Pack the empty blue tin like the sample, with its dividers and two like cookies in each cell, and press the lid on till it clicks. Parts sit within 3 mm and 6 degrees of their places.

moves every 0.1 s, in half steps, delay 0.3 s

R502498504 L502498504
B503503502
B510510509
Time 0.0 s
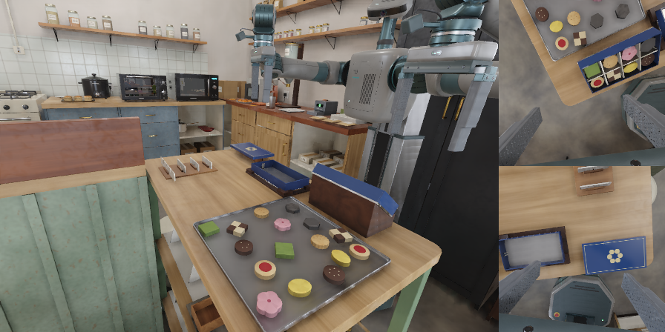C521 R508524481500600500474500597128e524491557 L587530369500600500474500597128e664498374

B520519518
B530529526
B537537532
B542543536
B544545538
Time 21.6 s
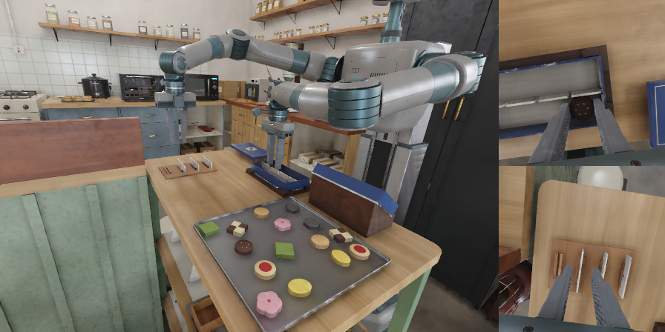C521 R435563463500600500586500551030e485473530 L524583461500600500449500586037e554514382

hold
L503482500
L503462500
L505428493500498500500e496452492
L508400486500496500500
L512380465500492500500
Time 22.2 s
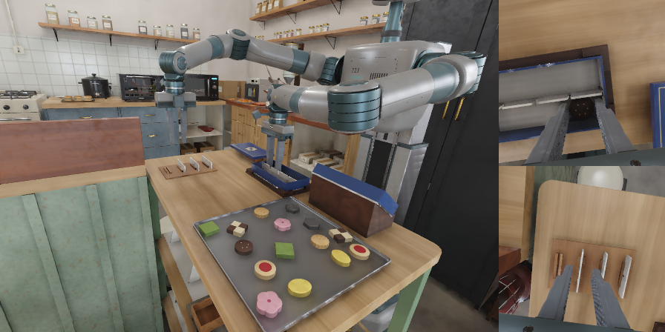C521 R435563463500600500586500551030e485473530 L524584461500600500449500586041e555515382

L522378444500488500510
L531392414500484500500
L537410394500484500500
L543434376498484499500
L547454367498484499500
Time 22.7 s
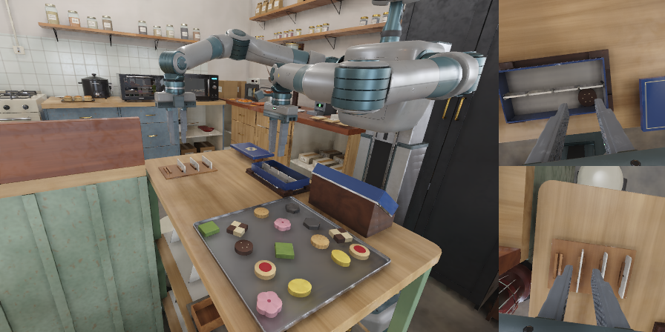C521 R435563463500600500586500551030e485472530 L525566456500600500446500584041e555503377

L549472361498484499500
L550486359500484500500
L548492358500484500500
L548496358500484500500
L548498358498482499500e626498417
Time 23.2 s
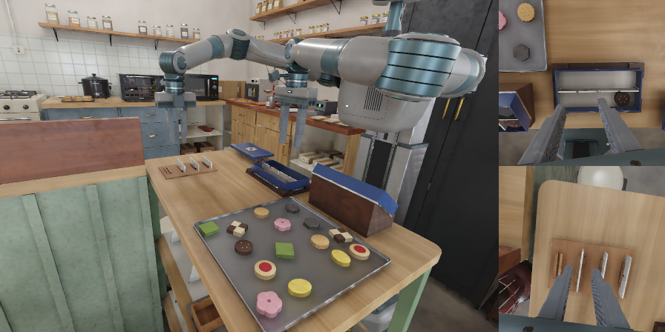C521 R435563463500600500586500551030e485473530 L533553433499600500437500577051e570495358

L548498358498482499500
L548498358498484499500
L548500358498484499500
L548502358498484499500
L548506358498484499500
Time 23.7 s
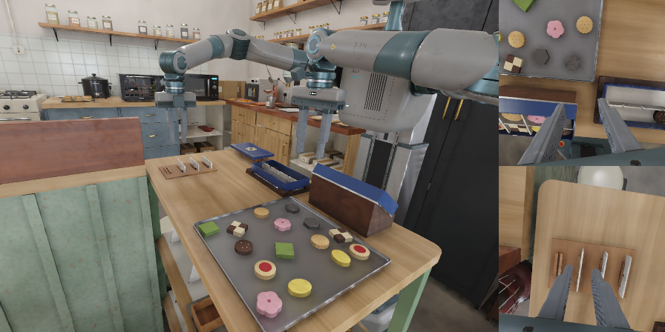C521 R436563463500600500586500551030e485472530 L542552404499600500428499569051e595495339

L549516361500484500500
L546528364500484500500
L543550372498484499500e600516482
L540568384498484499500
L532590405497484500500
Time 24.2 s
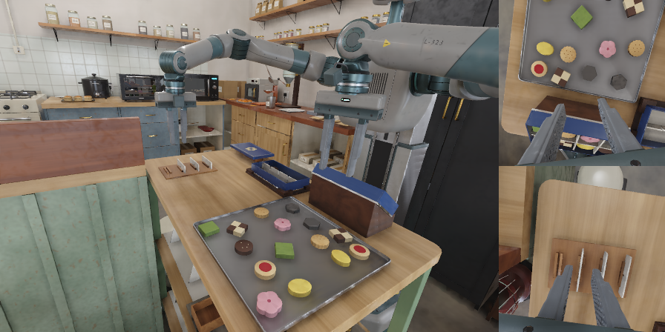C521 R436563463500600500586500551030e485472530 L551553376500600500421500561051e621497329

L524602431497484500500
L515592457497488500500
L509570480497490500500
L505540493
hold
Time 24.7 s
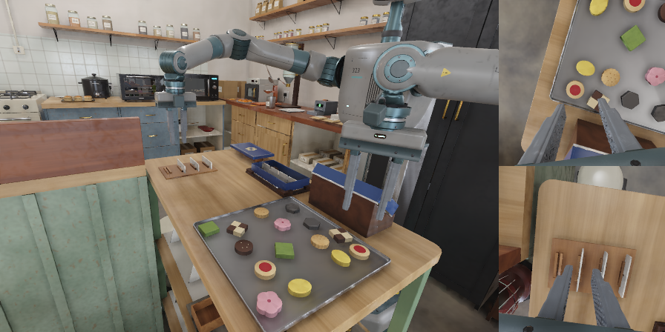C521 R436563463500600500586500551030e485473530 L558567354500600501415500552051e639502327

L502504501
hold
hold
hold
L500498503
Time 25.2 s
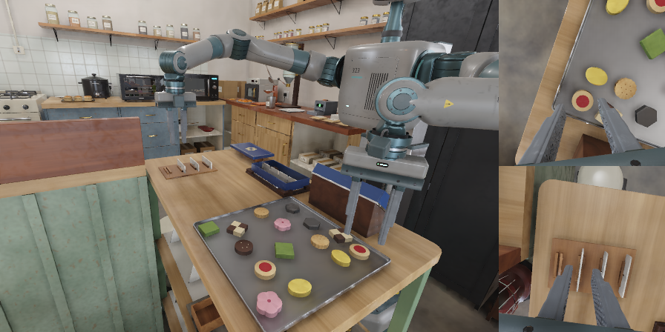C521 R436563463500600500586500551030e485473530 L559576351500600499412500548051e640505327

L499498504
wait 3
L500520503
L500540503
L500552503
L499548502
L499532502
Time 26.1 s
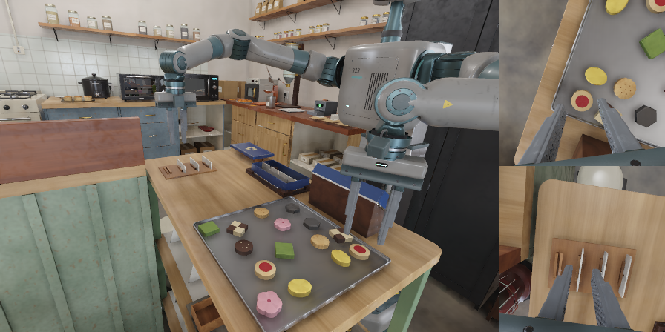C521 R436563463500600500586500551030e485473530 L559577351500600499412500548051e640506327

hold
hold
hold
L502498501500500500485
hold
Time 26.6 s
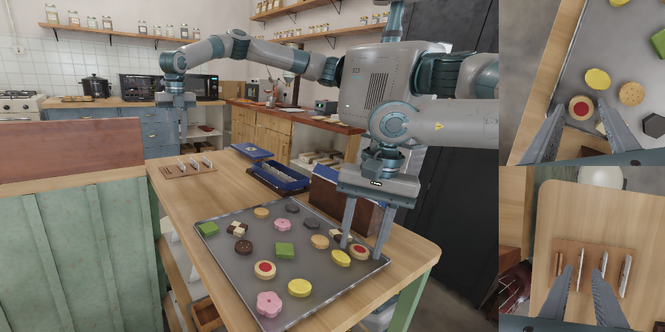C521 R436563463500600500586500551030e485473530 L558585351500600500412500548051e640509327

hold
hold
hold
hold
L502480504
L500462507500502500500
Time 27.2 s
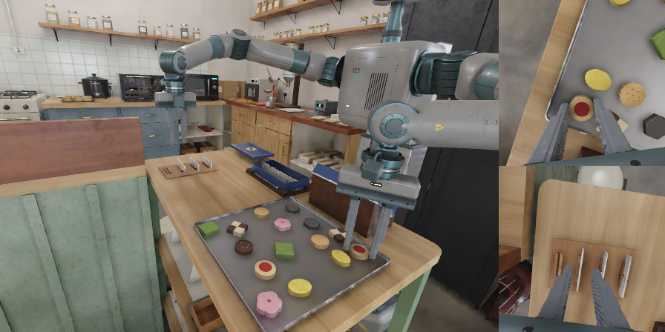C521 R436563463500600500586500551030e485473530 L558586351500600500412500548038e640509327

L488436521500506500500e480472498
L474420540500510500500
L453430574500516500500
L436452602500520500500
L422476621500522500500
L418490628500524500500
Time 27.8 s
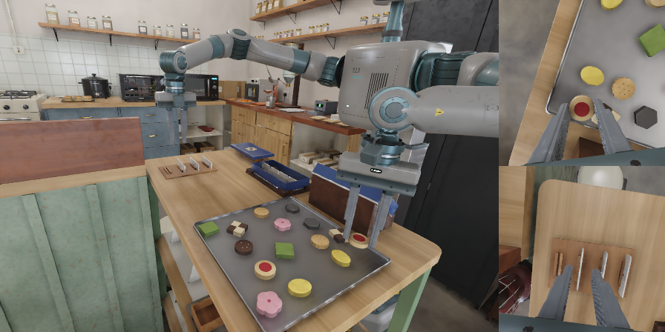C521 R436563463500600500586500551030e485473530 L557578353500600500414500550038e638506327

L417494630500524500500
L418496631500524500500e362510548
L423496634500524500500e365506554
L431498637500524500500e370506560
L450498645502524501500e379508565
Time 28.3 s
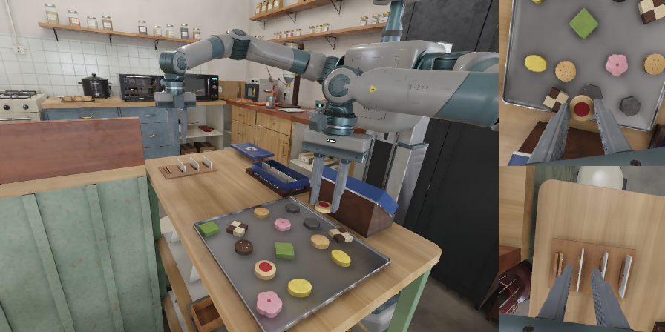C521 R436563463500600500586500551030e485473530 L542572375500600500422500563038e615506332

L471500650502524501500e391510565
L500500651502524501500
L525500649502524501500
L548502641500524500500
L559506629500522500500
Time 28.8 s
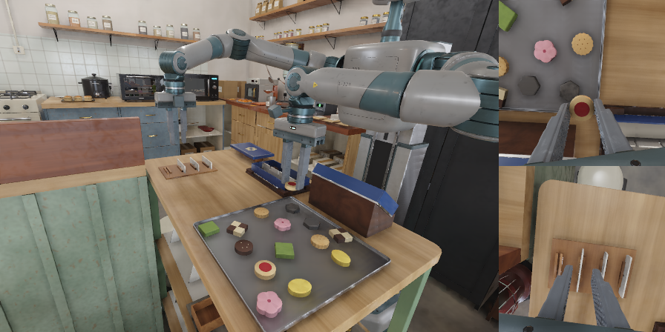C521 R436563463500600500586500551030e485472530 L530572403500600500433500575038e590507343

L555512599500518500500
L541514567502512501500
L525512537
L513506516503504500500
hold
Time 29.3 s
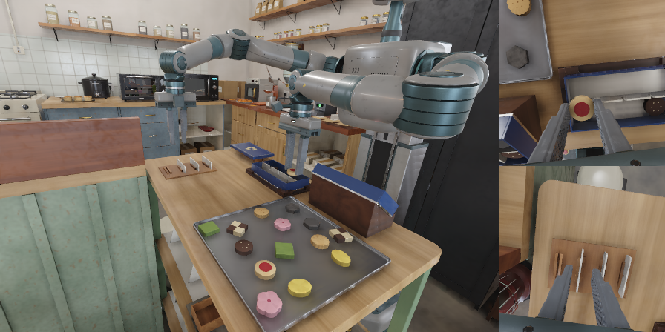C521 R436563463500600500586500551030e485472530 L537573430500600499446501584038e575510355

hold
hold
hold
hold
hold
